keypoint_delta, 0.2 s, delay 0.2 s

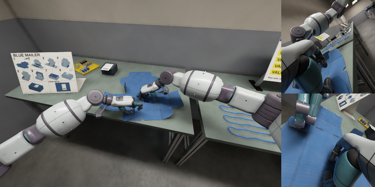R 44 581 518, -1 100 0, -97 -1 25, 19, tips 24 31 133, 25 86 135, 8 54 93. L -27 546 401, 53 84 7, -84 54 -10, 18, tips 24 -31 133, 25 -85 135, 8 -54 93. Base. Camera 583, 0 70 72, 100 0 0

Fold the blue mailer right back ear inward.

R499507500508500499499501501t500500500i498507504m500500501 L490436511484506499479516499t500500501i500500500m500500500 B500500500
